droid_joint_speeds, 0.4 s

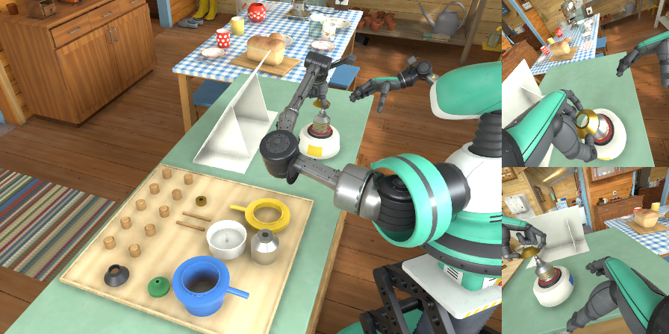R joints 72 34 -39 70 -82 68 -170, 650 -106 140, -27 71 -65, 92 39 4, 96, tips 15 -12 123, 21 106 124, 4 106 125, -13 107 122, -28 104 102. L joints 99 37 -66 87 76 -77 40, 628 88 186, -12 -22 -97, -97 22 7, 32, tips 16 -15 108, 16 -79 109, 6 -45 63, -10 -42 56, -22 -42 51. Torso joints 165. Base. Camera -385 715 858, 73 -27 -63, -35 -94 0

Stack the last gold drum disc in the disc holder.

[0.00, 0.00, 0.00, 0.00, 0.00, 0.00, 0.00, 0.00, 0.000, 0.000, 0.000, 0.000, 0.000, 0.000, 0.000, 0.000, 0.000, 0.000, 0.000, 0.000, 0.000, 0.000, 0.000, -0.04, -0.19, -0.06, -0.29, 0.08, -0.14, -0.10, 0.82, 0.000, 0.000, 0.000, 0.000, 0.000, 0.000, 0.000, 0.000, 0.000, 0.000, 0.000, 0.000, 0.000, 0.000, 0.000, 0.000, 0.000, 0.000, 0.000]
